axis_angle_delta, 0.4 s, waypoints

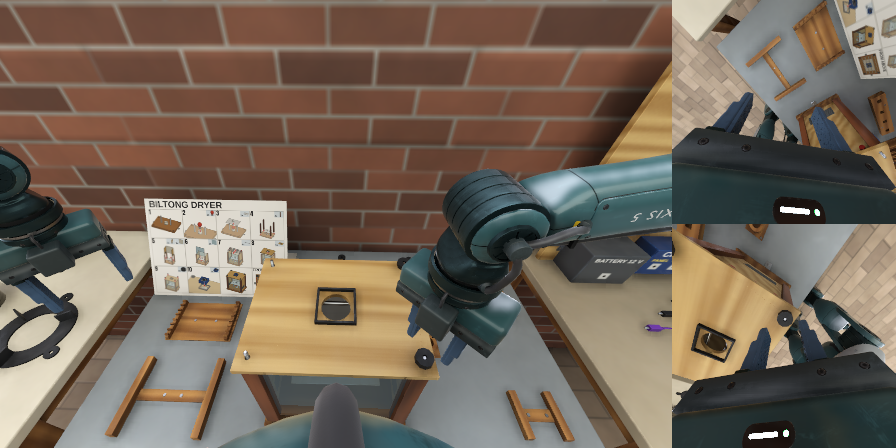R 286 -126 368, 0 0 -100, -72 -69 0, 41. L 376 390 361, 0 0 -100, 64 -77 0, 82. Base. Head 0 40. Camera 115 0 712, 77 0 -64, 0 -100 0

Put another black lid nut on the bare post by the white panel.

right position: 0.0 0.0 0.0; rotation: 0.62 -0.75 0.24 0.1
left position: -0.1 0.0 0.0
base: -1.9 -1.9 5.7
head: 0.1 0.0
